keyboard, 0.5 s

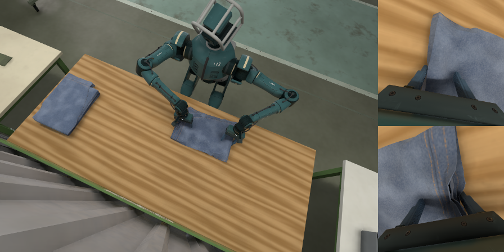R 63 1091 472, 17 98 -8, -90 19 38, 83. L 335 1091 360, -28 93 -25, -90 -16 40, 62. Base. Camera 1112, 7 92 39, 100 -8 0

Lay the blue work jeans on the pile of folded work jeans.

R> d8 s4 k1 l3 x20 L> a6 w3 i1 j2 x15
